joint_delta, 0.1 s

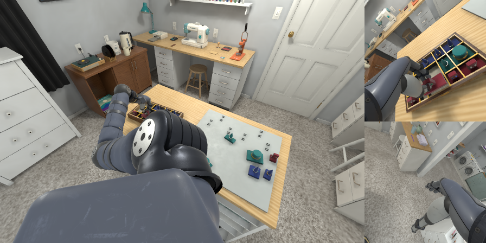R joints 103 39 -74 116 -107 98 -106, 496 -113 1293, 0 0 -100, 100 0 0, 96, tips 15 -12 123, 21 106 124, 4 106 125, -13 107 122, -28 104 102. L joints -43 24 91 79 63 -69 -33, -23 753 958, 0 -1 -100, -63 -77 0, 8, tips 15 -35 124, 24 -57 125, 6 -58 125, -10 -42 56, -22 -42 51. Torso joints 828. Base. Head 79 46. Camera 65 79 1541, 13 68 -72, 98 -19 0

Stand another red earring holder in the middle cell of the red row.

R500501500500500500500500 L508498491487495515488492t501489497i499506498m500506497r500500500l500500501 B500500500 E500500
